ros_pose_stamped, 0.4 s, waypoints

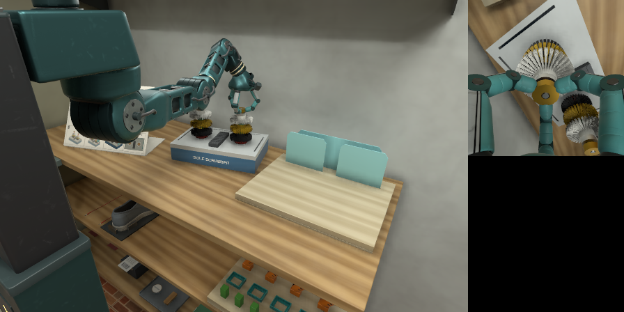R 691 108 1005, -1 0 -100, -68 73 1, 27, tips 0 -22 135, 18 11 134, -19 11 134. Base. Camera -215 -488 1366, 73 51 -45, 57 -82 0
pose: {position: {x: 0.6913, y: 0.1076, z: 1.0045}, orientation: {x: 0.367, y: -0.930, z: -0.002, w: 0.004}}
gripper: {position: 0.0268}
thumb: {thumb_x: 0.0000, thumb_y: -0.0222, thumb_z: 0.1348}
index: {index_x: 0.0182, index_y: 0.0105, index_z: 0.1339}
middle: {middle_x: -0.0189, middle_y: 0.0109, middle_z: 0.1344}
base: {forward: 0.0000, left: 0.0000, turn_left: 0.000}

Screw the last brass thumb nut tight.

pose: {position: {x: 0.6917, y: 0.1062, z: 1.0054}, orientation: {x: 0.267, y: -0.964, z: 0.001, w: 0.000}}
gripper: {position: 0.0117}
thumb: {thumb_x: 0.0000, thumb_y: -0.0118, thumb_z: 0.1288}
index: {index_x: 0.0052, index_y: 0.0035, index_z: 0.1259}
middle: {middle_x: -0.0047, middle_y: 0.0028, middle_z: 0.1246}
base: {forward: 0.0002, left: 0.0000, turn_left: 0.000}
